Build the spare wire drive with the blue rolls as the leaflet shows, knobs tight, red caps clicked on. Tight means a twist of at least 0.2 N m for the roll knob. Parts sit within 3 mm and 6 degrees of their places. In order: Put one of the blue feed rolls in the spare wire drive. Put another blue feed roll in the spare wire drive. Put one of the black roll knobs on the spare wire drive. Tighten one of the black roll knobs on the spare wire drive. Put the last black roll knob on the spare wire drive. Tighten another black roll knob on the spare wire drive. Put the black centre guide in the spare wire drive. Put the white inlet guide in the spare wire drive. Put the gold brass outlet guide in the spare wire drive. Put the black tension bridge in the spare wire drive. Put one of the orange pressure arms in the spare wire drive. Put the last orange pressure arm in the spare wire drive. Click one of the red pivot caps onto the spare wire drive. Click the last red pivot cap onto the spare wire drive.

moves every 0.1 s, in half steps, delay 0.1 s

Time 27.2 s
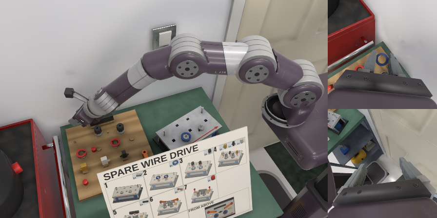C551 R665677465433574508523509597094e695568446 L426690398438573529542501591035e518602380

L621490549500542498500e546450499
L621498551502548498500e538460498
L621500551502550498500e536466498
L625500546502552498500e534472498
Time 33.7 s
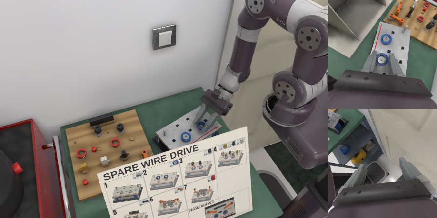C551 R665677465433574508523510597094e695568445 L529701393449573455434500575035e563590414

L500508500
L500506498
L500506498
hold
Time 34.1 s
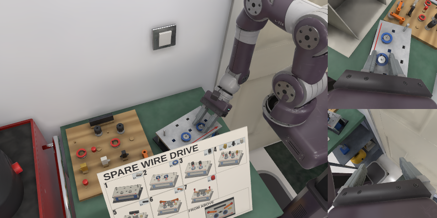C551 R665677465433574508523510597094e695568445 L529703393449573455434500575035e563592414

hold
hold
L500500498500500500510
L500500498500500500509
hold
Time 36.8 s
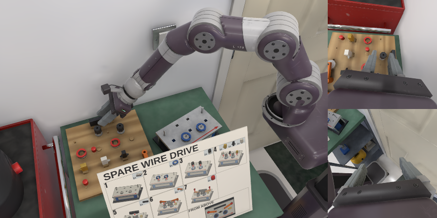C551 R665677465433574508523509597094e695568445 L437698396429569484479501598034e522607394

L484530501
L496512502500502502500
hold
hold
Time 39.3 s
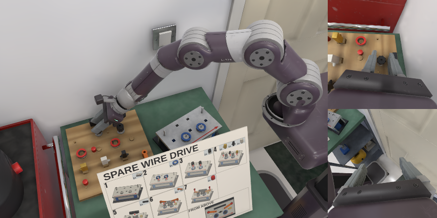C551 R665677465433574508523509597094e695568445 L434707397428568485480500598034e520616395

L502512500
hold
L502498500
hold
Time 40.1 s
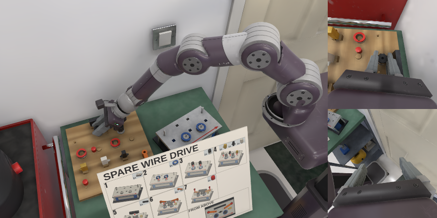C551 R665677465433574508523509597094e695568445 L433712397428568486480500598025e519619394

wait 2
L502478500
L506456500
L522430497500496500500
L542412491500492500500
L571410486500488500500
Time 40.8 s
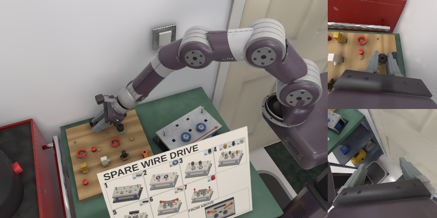C551 R665677465433574508523509597094e695568445 L436700397428568485479499598025e524606394

L601426482498482500500
L621456478498478498500
L631484476498476498500
L631498476498478498500
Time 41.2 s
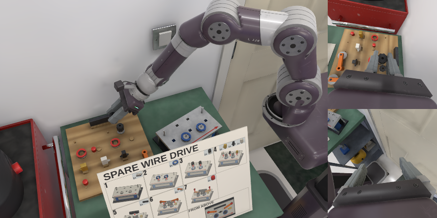C551 R665677465433574508523509597094e695568445 L459687393430568476467499594025e539590395

L631500476500478498500
L633500474500476498500
L635502474498476498500
L631502476498478498500
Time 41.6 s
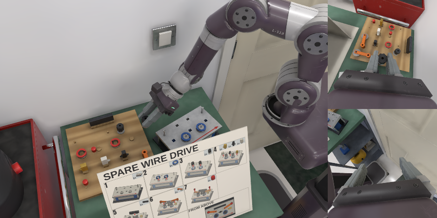C551 R665677465433574508523509597094e695568445 L487687388435568466452499588025e552584396

L623500478498480498500
L601502480500486498500
L575506483500490498500
L545514489
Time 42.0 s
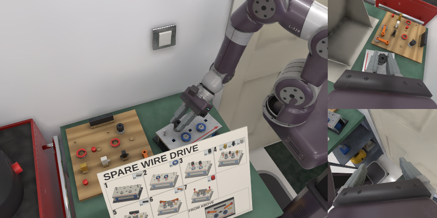C551 R665677465433574508523510597094e695568445 L509687384439568459443499582025e560582397

L520518495
L506514498
L502504500500500500500
hold
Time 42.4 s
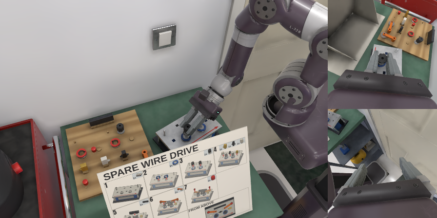C551 R665677465433574508523509597094e695568445 L516691383441568457441500581025e561584399

hold
hold
hold
L498500500
L496502500
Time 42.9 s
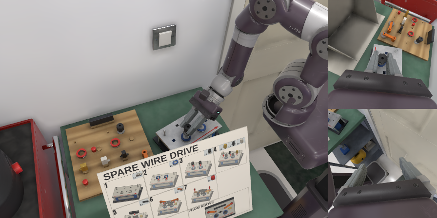C551 R665677465433574508523509597094e695568445 L516691383441568457441500581025e561584399

hold
hold
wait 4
L500500500
L500502500
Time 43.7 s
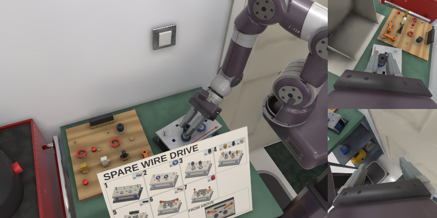C551 R665677465433574508523509597094e695568445 L515691383441568457441500581025e561584399

L500504500e491504509
L500506500e487504511
L500506500e491506509
L500506498e494506504
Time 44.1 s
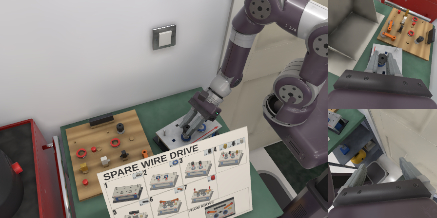C551 R665677465433574508523509597094e695567446 L515692383441568457441500581025e559585401

L500506498
L500506500
L502506500
L502508498
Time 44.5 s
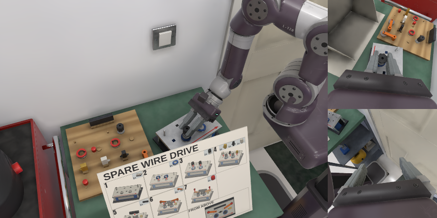C551 R665677465433574508523509597094e695567446 L515694383441568457441500581025e558586402

L500508498
hold
L500502500
hold
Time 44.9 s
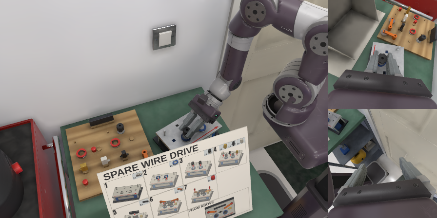C551 R665677465433574508523509597094e695567446 L515695383441569457441500581025e558587402

hold
hold
L500500500500500500513
hold
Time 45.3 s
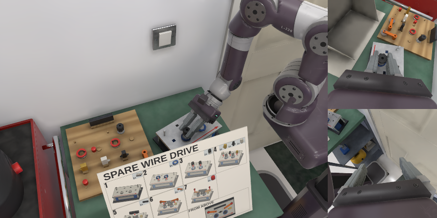C551 R665677465433574508523509597094e695567446 L515695383441568457441500581038e557588402

hold
hold
L500498498502500498500
L500500500506500494500
L502502500511500485500
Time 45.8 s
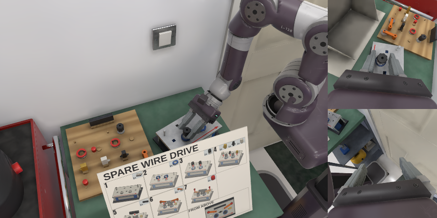C551 R665677465433574508523510597094e695567446 L515695383442569457441500581038e557587402

L502506500518500475500
L504508500524500464500
L504506500530500460500
L504504502531498458500
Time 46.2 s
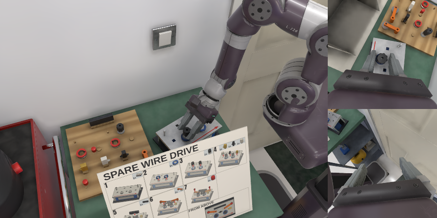C551 R665677465433574508523510597094e695567446 L516697383455583467441500581038e555581395

L504504504531498458500
L502502504526500466500
L500502502517500479500
L502502500511500485500
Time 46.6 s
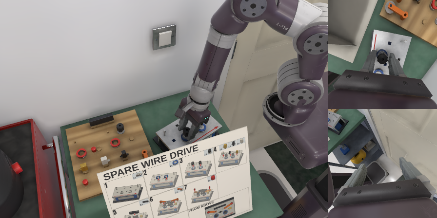C551 R665677465433574508523510597094e695568446 L516697384484598488441500581038e541573387

L504500502509500487500
L502496500507500490500
L500496500507500490500
L500502500507500492500
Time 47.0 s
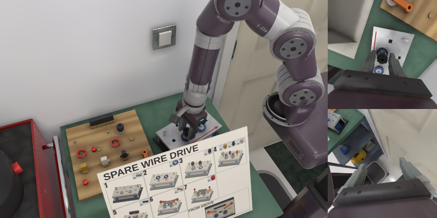C551 R665677465433574508523510597094e695568446 L517697384493600494441500581038e533572385

hold
L500498500502484498500
Re498502496 L500496500502456500500e506498498
L498496500502428504500
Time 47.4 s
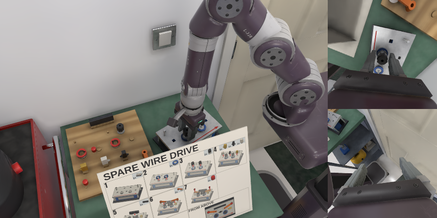C551 R665677465433574508523509597094e696567446 L517698384496600497437500578038e531572384

L504496502504398504500
L502496500504388504500
L502500500504388504500
L502500500502388504500
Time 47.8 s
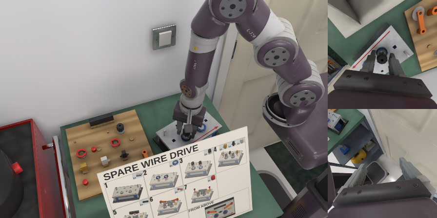C551 R665677465433574508523509597094e695568445 L516698384496600498401496511038e533572384

L502500500502388504500
L502500500504386504500
L502498500504388504500
L502498500504388502500
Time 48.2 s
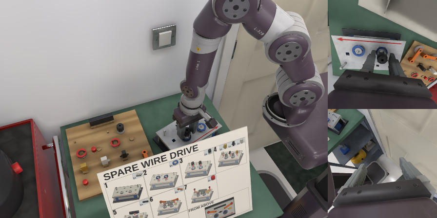C551 R665677465433574508523509597094e695568445 L516698384496600497428495431038e535573384

L502500500504388502500
L502500500504388504500
L502500500504388504500
L502498500504388504500
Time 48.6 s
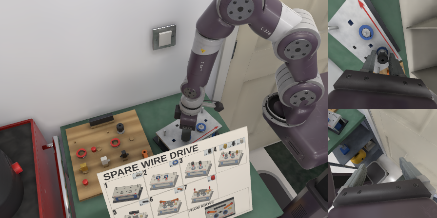C551 R665677465433574508523509597094e695568445 L517698384496600497494497400038e537573383

L500498500502388504500
L500498500504388502500
L500500500504388504500
L500500498504386504500
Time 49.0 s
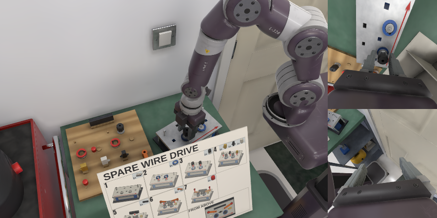C551 R665677465433574508523509597094e695568445 L517698384496600497572501430038e540574383

L502498500504388504500
L502498500504388504500
Re500500502 L500498500504388504500e526510498
L502500500504386502500
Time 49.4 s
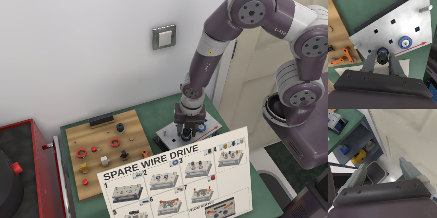C551 R665677465433574508523509597094e695568445 L517698384496600497598504520038e545576383

L502498500504388502500
L500498500502402504500
L500500500502422502500
L500498500502450502500
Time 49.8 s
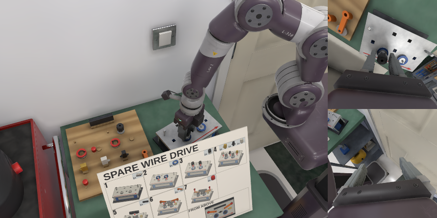C551 R665677465433574508523509597094e695568445 L517698384496600497561505579038e546577383

hold
hold
hold
L502500498500500500500
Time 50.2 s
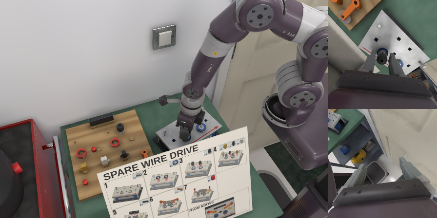C551 R665677465433574508523509597094e695568445 L517698384496600498542504591038e547577382

hold
hold
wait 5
L500498500502500496500
L500498500502500494462
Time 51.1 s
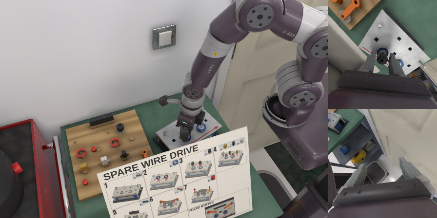C551 R665677465433574508523509597094e695568445 L517698384496600498542504591038e547577382

L498498500502500496500
hold
hold
hold
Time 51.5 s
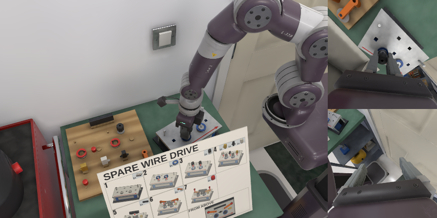C551 R665677465433574508523509597094e695568445 L517698384499600499542501591026e546577382

hold
L500498500500528500500
L500498500500562500500
L500498500500588500500
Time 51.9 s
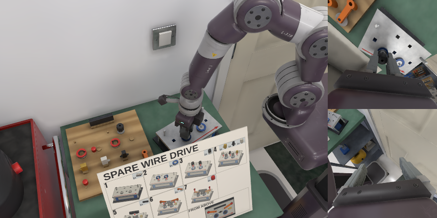C551 R665677465433574508523509597094e695568445 L517698384499600499562501579026e546577382

L500500500500604498500
L500500500500612498500
L500500500498614498500
L498500500498616498500
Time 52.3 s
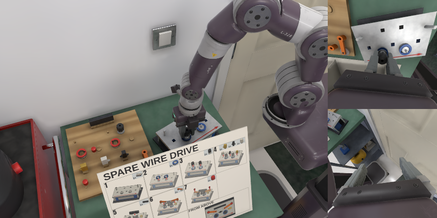C551 R665677465433574508523509597094e695568445 L517698384499600499598501519026e545577382

L498500500500616498500
L498500500500616498500
L498500500498616498500
L498500500498614498500
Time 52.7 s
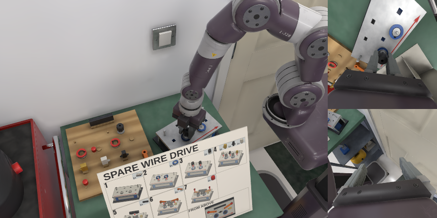C551 R665677465433574508523509597094e695568445 L517698384498600499570501428026e544576382

L498500500498614498500
L498500500498614498500
L498500500498616498500
L498500500498614498500
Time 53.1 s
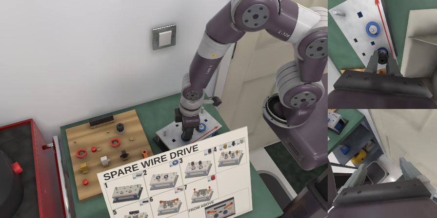C551 R665677465433574508523509597094e695568445 L517698384498600500489500401026e544576382

L498500500496614498500
L498500500496614498500
L498500500496616498500
L498500500498616498500
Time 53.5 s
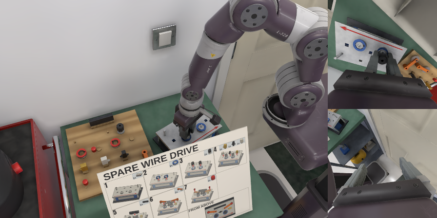C551 R665677465433574508523509597094e695568445 L517698384499600500424499435026e543576382

L498500500498614500500
L498500500498614500500
L498500502498614500500
L498500502498616500500
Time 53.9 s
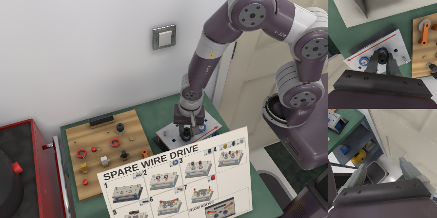C551 R665677465433574508523509597094e695568445 L517698384499600500404499527026e542576382

L498500502498616500500
L498500500498616500500
L500500500498612500500
L500500500498590500500
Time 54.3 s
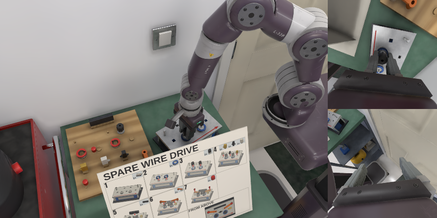C551 R665677465433574508523509597094e695568445 L517698384499600500450500586026e542576382

L500500500498564500510
L500500500498536500500
hold
hold
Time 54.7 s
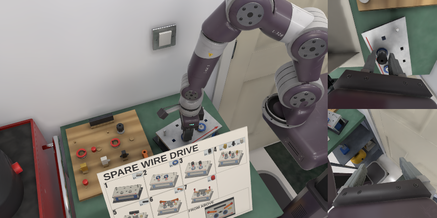C551 R665677465433574508523509597094e695568445 L517698384499600499489501599036e541575382

L502498500500494500500
L500498500500472500500
L500498500500446500500
L502500500500420500500
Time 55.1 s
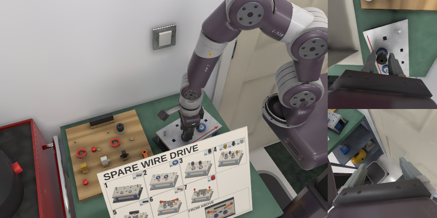C551 R665677465433574508523509597094e695568445 L516698384499600499474500597036e542575382

L502500500500400502500
L500498498500392502500
L500498498500392500500
L500498500500394500500
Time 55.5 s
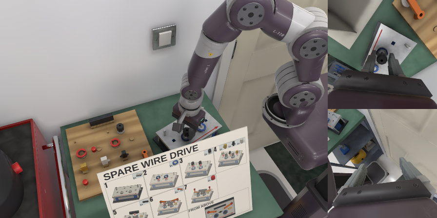C551 R665677465433574508523509597094e695568445 L517698384499600499415499553036e542576382

L500498500500392502500
L502498500500392502500
L502500500500392500500
L500500500500392500500
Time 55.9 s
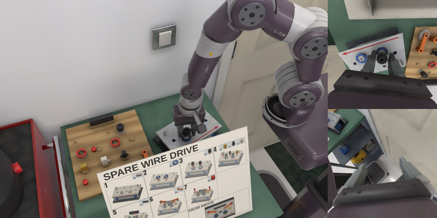C551 R665677465433574508523509597094e695568445 L517698384499600499403498475036e543576382

L500500500500392502500
L502498500500392502500
L502498500502394502500
L500498500502392502500
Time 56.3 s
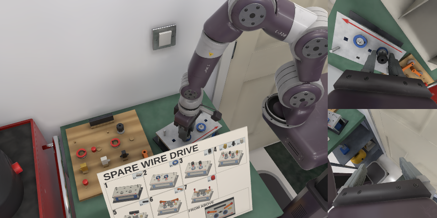C551 R665677465433574508523509597094e695568445 L517698384499600499461498408036e543576382

L500498500500392500500
L502500500500392500500
L502500500500394502500
L500498500500392502500
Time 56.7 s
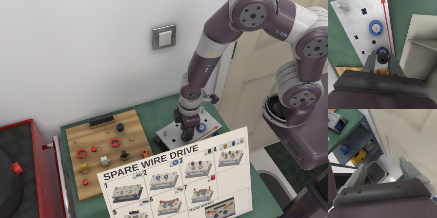C551 R665677465433574508523509597094e695568445 L517698384499600499541499409036e543576382

L500498500500392502500
L500500500500392502500
L500500500502394502500
L502498498502394502500
